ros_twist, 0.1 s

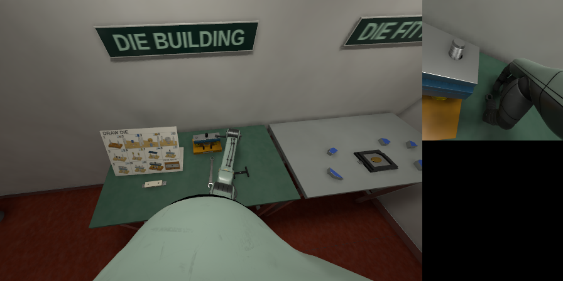R 723 -212 9, 0 0 -100, 92 -38 0, 14, tips 22 33 128, 23 80 131, 8 52 90, -13 48 80. Base. Head -6 52. Camera 105 -8 846, 61 -6 -79, -10 -99 0

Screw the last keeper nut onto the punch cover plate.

twist: {linear: {x: -0.004, y: 0.006, z: -0.015}, angular: {x: 0.01, y: 0.00, z: -0.19}}
gripper: {position: 0.014}
thumb: {thumb_x: 0.000, thumb_y: 0.000, thumb_z: 0.000}
index: {index_x: 0.000, index_y: 0.000, index_z: 0.000}
middle: {middle_x: 0.000, middle_y: 0.000, middle_z: 0.000}
ring: {ring_x: 0.000, ring_y: 0.000, ring_z: 0.000}
cmd_vel: {linear: {x: 0.000, y: 0.000}, angular: {z: 0.00}}
head: {pan: 0.00, tilt: 0.00}
